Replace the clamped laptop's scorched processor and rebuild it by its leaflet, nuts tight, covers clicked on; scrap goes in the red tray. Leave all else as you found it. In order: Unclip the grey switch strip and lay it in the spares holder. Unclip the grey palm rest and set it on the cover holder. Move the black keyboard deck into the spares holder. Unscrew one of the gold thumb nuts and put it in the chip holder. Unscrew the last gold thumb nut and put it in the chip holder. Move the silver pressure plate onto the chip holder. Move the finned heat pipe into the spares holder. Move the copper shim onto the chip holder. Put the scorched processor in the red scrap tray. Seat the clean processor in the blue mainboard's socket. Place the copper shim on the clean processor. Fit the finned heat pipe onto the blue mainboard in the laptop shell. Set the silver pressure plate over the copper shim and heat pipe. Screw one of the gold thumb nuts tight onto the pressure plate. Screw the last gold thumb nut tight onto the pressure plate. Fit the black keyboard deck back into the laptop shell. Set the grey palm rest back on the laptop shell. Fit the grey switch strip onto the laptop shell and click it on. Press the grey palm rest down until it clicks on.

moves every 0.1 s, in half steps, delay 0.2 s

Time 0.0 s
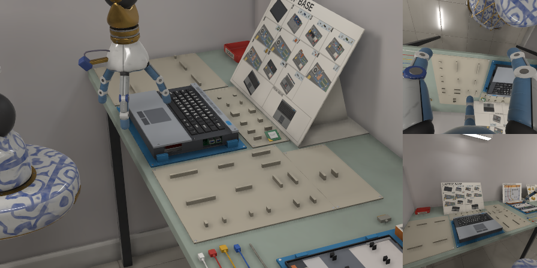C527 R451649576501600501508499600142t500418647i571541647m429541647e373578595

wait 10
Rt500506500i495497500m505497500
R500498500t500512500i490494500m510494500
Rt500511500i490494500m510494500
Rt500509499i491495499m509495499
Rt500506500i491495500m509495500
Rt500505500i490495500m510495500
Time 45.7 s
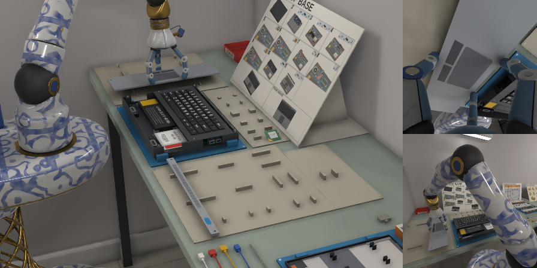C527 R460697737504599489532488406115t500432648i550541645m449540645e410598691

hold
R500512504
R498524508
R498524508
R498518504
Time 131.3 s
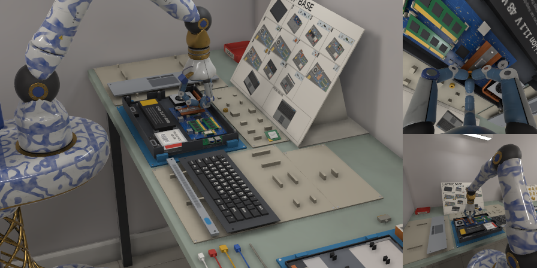C527 R487699681500600500450500586009t500488632i510507633m489506633e427590655

R498500499501386498500
R497500501501394498500
R500500500500434500500
R500500500500476500500
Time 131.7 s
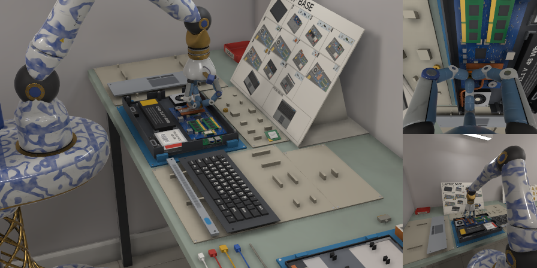C527 R487699681500600500400500509009t500488632i510507633m489506633e429591650

hold
Rt500507495i490494493m510495493
Rt500505497i493495495m508496495
Rt500502499i497498498m503499498
R500498500500504500500t500499500i501500500m499500500
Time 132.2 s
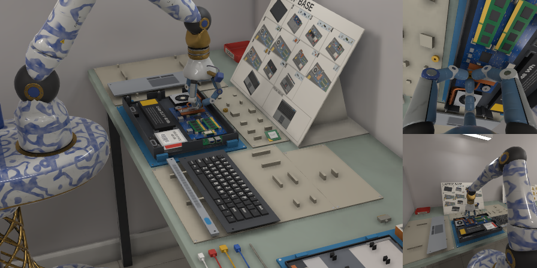C527 R487699681500600500401500489009t500488632i510507633m489506633e430591648

R500498500500518500500i501501500m499501500
R500500500500536500500t500498500i502501500m498501500
R500500500500568500500t500495500i504503500m496503500
R500500500499598502500i504502500
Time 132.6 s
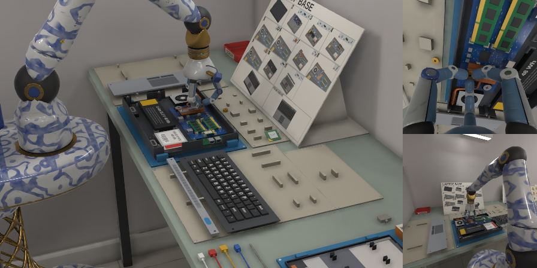C527 R487699682500600500400500499010t500487632i511507633m488506633e429591649

R498500499499612502500
R500500500500616500500
R500500500500616500500
R500500500499614502500
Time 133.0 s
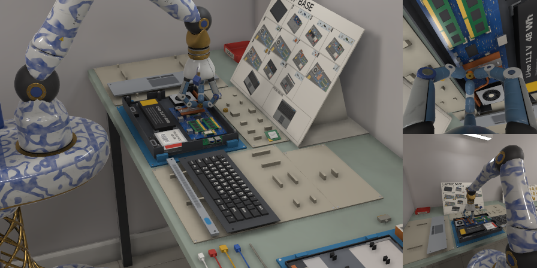C527 R487699681500600500424500565019t500482632i515509633m485509633e428591652

R500500500497614501500
R500500500498616499500
R500500500498616499500
R501500498500616500500
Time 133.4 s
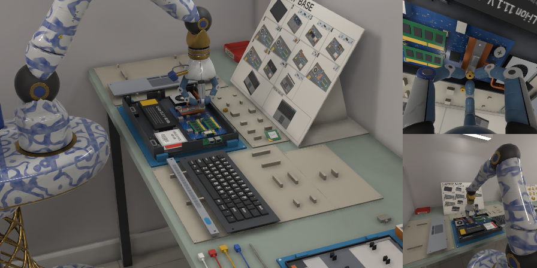C527 R487699682500600500500500600020t500482632i515509633m485509633e426590657

R500500500500614500500
R500500500500614500500
R500500500500614500500
R500500500498616499500e490502529
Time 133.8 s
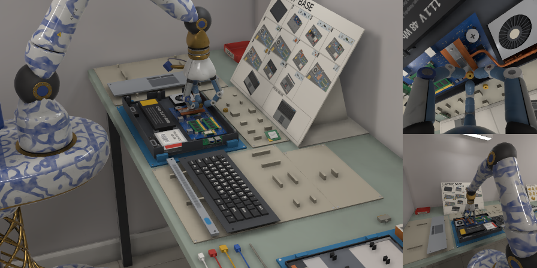C527 R487699682500600500576500565020t500482632i515509633m485509633e425590661

R500500500498616499500
R500500500500614500500
R501500498500614500500
R500500500498616499500
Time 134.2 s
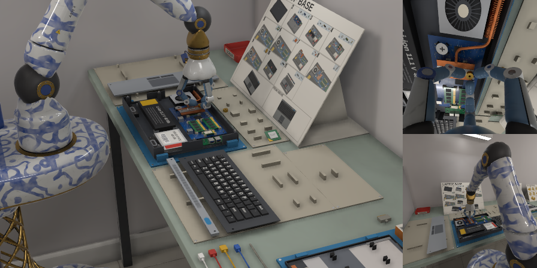C527 R487699682500600500599500484020t500482632i515509633m485509633e423591667

R499500502498616499500
R498498499498614499500
R499500497498614499500
R500500500499616497500
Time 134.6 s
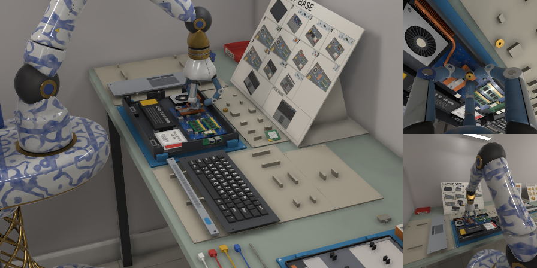C527 R487699682500600500552500414020t500482632i515509633m485509633e421592672

R502500501499616497500
R500500500498614499500e488514537
R500500500500614500500
R500500500499608497500
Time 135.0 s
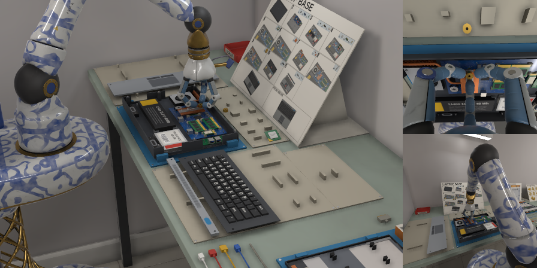C527 R487699682500600500479500402020t500482632i515509633m485509633e420594678

R500500500498568499500
R499500502500524500500
hold
hold
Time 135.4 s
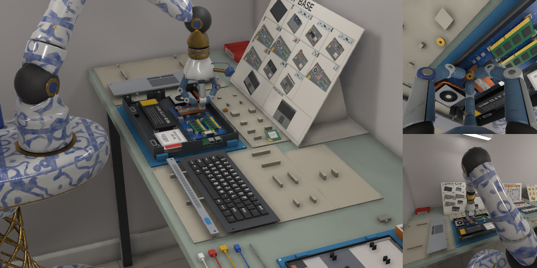C527 R487699682500600500419500441020t500482632i515509633m485509633e418597684

Rt500505500i496497500m505497500
R501500498500498500500
R501500498500496500500t500505500i495497500
R500500500500492500500t500504501i495498500m505497500
R500498500500476500500t500499500i495498499m501500499
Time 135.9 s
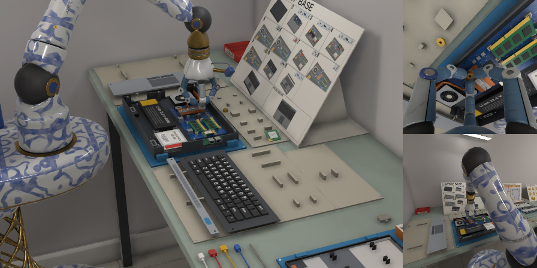C527 R487699682500600500419500441015t500485632i514508633m487508633e418597684

R498500499500456500500t500501498i497498497m504498497
R500502500500426500500t500503497i496497496m506497495
R500500500499400502500
R500500500501388503500i496498497m505498497
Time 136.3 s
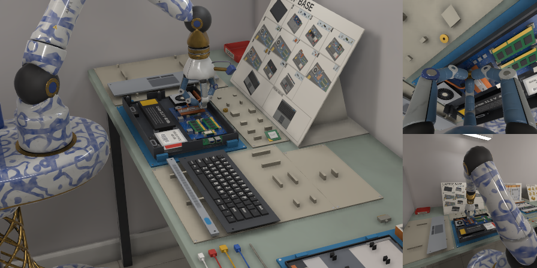C527 R487699682500600500431500427009t500487632i510506633m488506633e418596682

R500500500502386501500i495497496m506497496
R500500500502386501500t500504498
R500500500502386501500i494497495m507496495
R500498500502386501500t500505497i493496495m508496495
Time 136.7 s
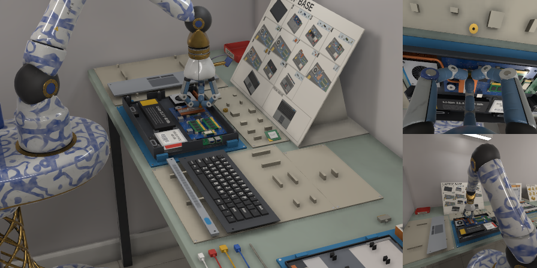C527 R487699682500600500504500400009t500487632i510506633m489506633e420593676

R498498499502386501500
R498498499499386502500t500506496i492495494m509495493
R500498500500388500500e506496483
R500498500502388501500t500507495i490495492m510494492
